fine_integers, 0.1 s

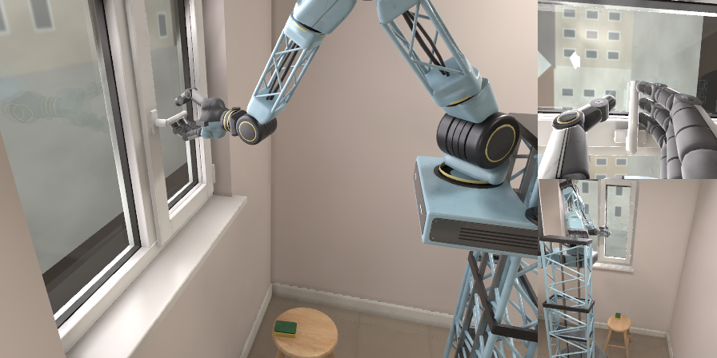R 861 -23 1480, 95 -32 -2, -2 1 -100, 36, tips 0 -31 176, 30 23 177, 0 28 178, -30 26 178. Camera 305 1012 1773, 24 -88 -41, -96 -27 0
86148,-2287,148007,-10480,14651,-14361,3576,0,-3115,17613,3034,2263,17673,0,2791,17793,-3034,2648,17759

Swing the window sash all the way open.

87463,-2096,147914,-10375,14421,-14420,957,0,-3103,17619,3034,1163,17373,0,179,16714,-3034,1909,17562
